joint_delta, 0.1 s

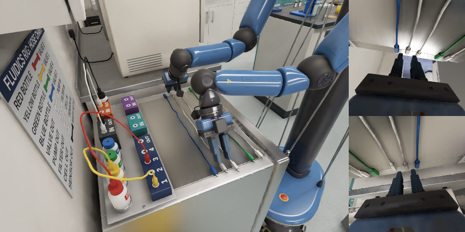R joints -13 22 76 -35 -103 96, 559 -234 44, 1 -57 -82, 100 1 0, 23. L joints -16 24 74 -35 -105 100, 557 203 45, 0 57 -82, -100 -1 0, 23. Torso joints 730. Base. Camera 797 540 517, -23 -75 -62, -94 34 -7

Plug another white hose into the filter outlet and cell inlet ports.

R482507489502493517500 L518492511497507482500 B500485500
